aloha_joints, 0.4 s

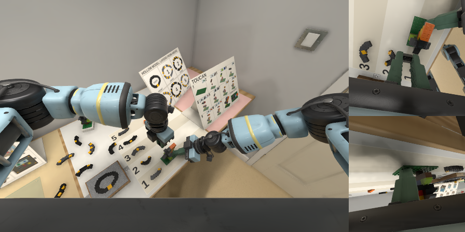R joints 102 27 -132 102 -16 0 89, 417 -12 19, 9 74 -66, -99 12 0, 0. L joints 106 22 -102 107 85 -79 42, 411 57 124, 0 1 -100, -69 -73 -1, 15. Torso joints 474. Base. Head 0 48. Camera 145 0 592, 67 0 -74, 0 -100 0
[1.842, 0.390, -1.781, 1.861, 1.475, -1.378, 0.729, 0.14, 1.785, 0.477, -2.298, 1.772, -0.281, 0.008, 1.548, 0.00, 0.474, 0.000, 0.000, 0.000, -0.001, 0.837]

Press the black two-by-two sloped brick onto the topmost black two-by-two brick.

[1.838, 0.300, -1.778, 1.810, 1.484, -1.369, 0.723, 0.00, 1.777, 0.466, -2.305, 1.759, -0.280, 0.007, 1.550, 0.00, 0.474, 0.000, 0.000, 0.000, 0.000, 0.837]
